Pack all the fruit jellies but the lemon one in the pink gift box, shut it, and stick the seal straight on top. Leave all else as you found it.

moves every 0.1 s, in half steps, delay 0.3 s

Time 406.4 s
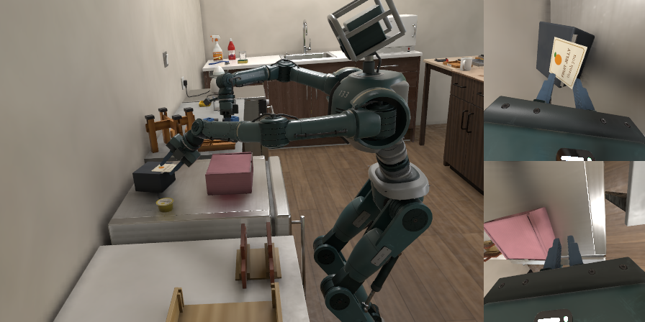C521 R477627657498596472507528596015e542575711 L421638600431569521566572480031e516591541

hold
hold
hold
hold
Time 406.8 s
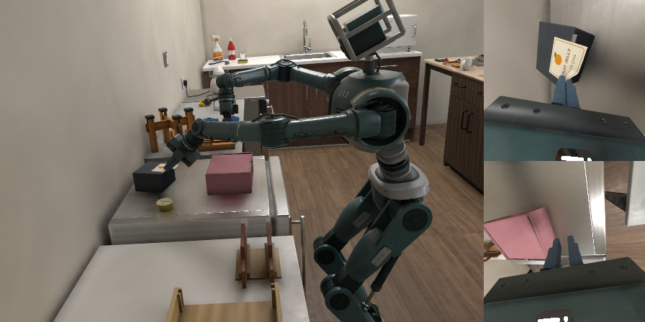C521 R477627657498596472507528596015e542575711 L421638600431569521566572480000e516591541

L500496500494500502500
L501494502487500504500
L501492502483500506500
L501490502483500506500
L500490500483500506500
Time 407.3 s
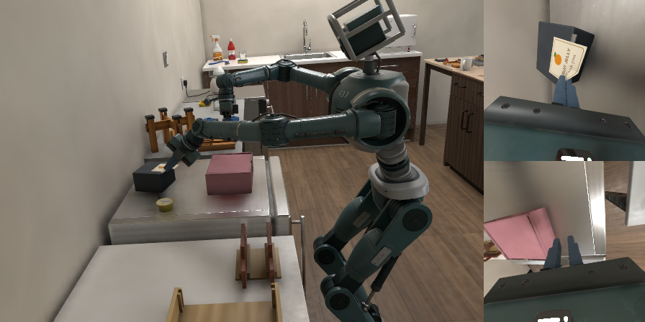C521 R477628657498596472507528596015e542575711 L421638600430569518566572477000e516591541

L500488500485500507500
L500488500489500506500
L500488500491500505500
L500488500493500504500
